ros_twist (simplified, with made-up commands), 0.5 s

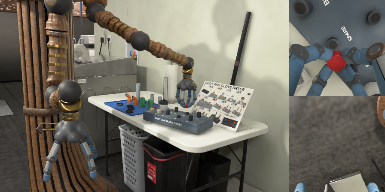R 301 -601 91, 0 0 -100, 42 91 0, 195, tips 0 -110 179, 109 0 179, 0 109 179, -109 0 179. L 691 300 136, 0 0 -100, -36 -93 1, 27, tips 0 24 178, 23 0 177, 0 -23 178, -23 0 177. Base. Camera 720 -1440 547, -17 96 -20, 98 18 2

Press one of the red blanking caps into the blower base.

right_twist: {linear: {x: 0.000, y: 0.000, z: 0.000}, angular: {x: 0.00, y: 0.00, z: 0.00}}
right_gripper: {position: 0.195}
right_thumb: {thumb_x: 0.000, thumb_y: 0.000, thumb_z: 0.000}
right_index: {index_x: 0.000, index_y: 0.000, index_z: 0.000}
right_middle: {middle_x: 0.000, middle_y: 0.000, middle_z: 0.000}
right_ring: {ring_x: 0.000, ring_y: 0.000, ring_z: 0.000}
left_twist: {linear: {x: 0.022, y: -0.019, z: -0.035}, angular: {x: 0.00, y: 0.00, z: -0.01}}
left_gripper: {position: 0.012}
left_thumb: {thumb_x: 0.000, thumb_y: 0.000, thumb_z: 0.000}
left_index: {index_x: 0.000, index_y: 0.000, index_z: 0.000}
left_middle: {middle_x: 0.000, middle_y: 0.000, middle_z: 0.000}
left_ring: {ring_x: 0.000, ring_y: 0.000, ring_z: 0.000}
cmd_vel: {linear: {x: 0.000, y: 0.000}, angular: {z: 0.000}}
